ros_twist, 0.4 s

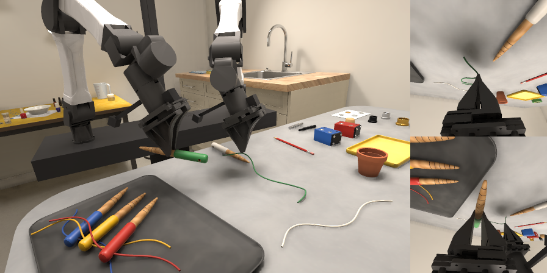R 405 -106 100, 37 33 -87, -69 73 -1, 15. L 425 82 67, 41 23 -89, -60 80 -7, 0. Camera 899 -231 312, -86 38 -34, 43 90 -6

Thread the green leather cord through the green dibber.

right_twist: {linear: {x: -0.025, y: 0.053, z: -0.013}, angular: {x: 0.01, y: 0.04, z: 0.73}}
right_gripper: {position: 0.004}
left_twist: {linear: {x: -0.030, y: 0.029, z: 0.015}, angular: {x: -0.12, y: -0.09, z: -0.66}}
left_gripper: {position: 0.000}
